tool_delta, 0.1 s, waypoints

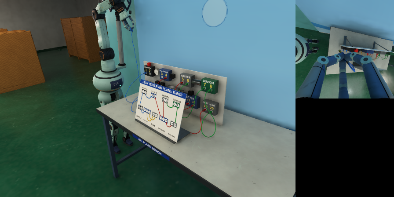R -152 130 1764, 43 90 2, 34 -14 -93, 5, tips 0 -11 147, 8 2 143, -12 0 144. Base. Camera 738, -3 41 91, 100 7 0

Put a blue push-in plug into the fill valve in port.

R465523490494497518501t500505498i479492484m522495486 B500500500
